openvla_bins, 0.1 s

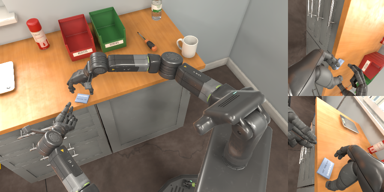R -293 -23 1073, -3 58 81, -99 -15 8, 75, tips 15 2 124, 24 91 126, 6 92 125, -10 40 67, -22 39 60. L -331 48 1002, 24 -84 49, 24 -44 -87, 24, tips 15 -28 125, 24 -66 126, 6 -66 126, -10 -40 66, -21 -39 60. Camera 902, -3 -59 -81

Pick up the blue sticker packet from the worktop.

127 132 134 128 128 128 197 128 128 128 128 128 128 128 128 128 128 128 128 128 128 128 128 128 128 128 128 128 63 128 128 128 128 128 128 128 128 128 128 128 128 128 128 128
